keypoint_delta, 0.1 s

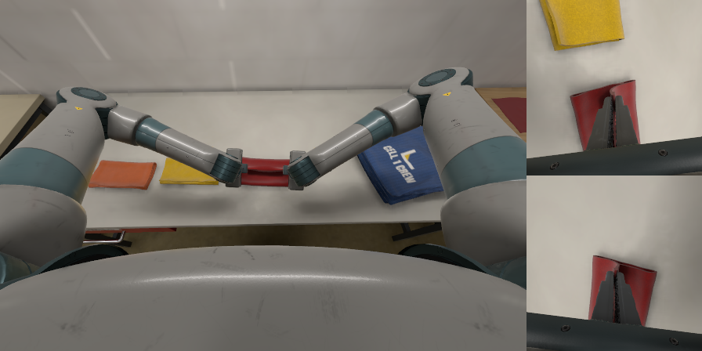R 116 665 376, 2 86 50, -5 50 -86, 4. L -95 665 387, 3 86 51, 5 -51 86, 6. Base. Head 0 62. Camera 1547, 0 88 47, 100 0 0

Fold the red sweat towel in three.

R498517478502496506502493515 L499518477500491514500498508 B500500500
